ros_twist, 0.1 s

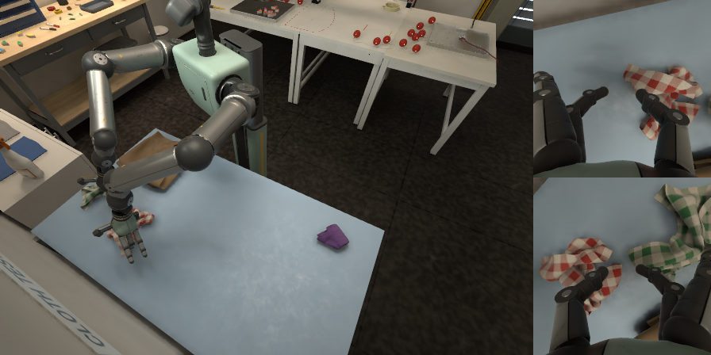R 652 8 908, 34 -7 -94, -27 -96 -3, 40, tips 0 -30 145, 23 103 129, 0 28 146, -23 103 129. L 685 230 904, 35 0 -94, 3 -100 1, 40, tips 0 30 145, 23 -97 134, 0 -28 147, -23 -103 129. Base. Camera 551 879 1824, -41 -44 -80, -74 68 0

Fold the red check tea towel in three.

right_twist: {linear: {x: 0.054, y: 0.073, z: -0.054}, angular: {x: -0.10, y: 0.04, z: 0.56}}
right_gripper: {position: 0.039}
right_thumb: {thumb_x: 0.000, thumb_y: 0.000, thumb_z: 0.000}
right_index: {index_x: 0.000, index_y: 0.000, index_z: 0.000}
right_middle: {middle_x: 0.000, middle_y: 0.000, middle_z: 0.000}
right_ring: {ring_x: 0.000, ring_y: 0.000, ring_z: 0.000}
left_twist: {linear: {x: 0.062, y: -0.056, z: -0.042}, angular: {x: 0.06, y: -0.07, z: -0.26}}
left_gripper: {position: 0.040}
left_thumb: {thumb_x: 0.000, thumb_y: 0.000, thumb_z: 0.000}
left_index: {index_x: 0.000, index_y: 0.000, index_z: 0.000}
left_middle: {middle_x: 0.000, middle_y: 0.000, middle_z: 0.000}
left_ring: {ring_x: 0.000, ring_y: 0.000, ring_z: 0.000}
cmd_vel: {linear: {x: 0.000, y: 0.000}, angular: {z: 0.00}}
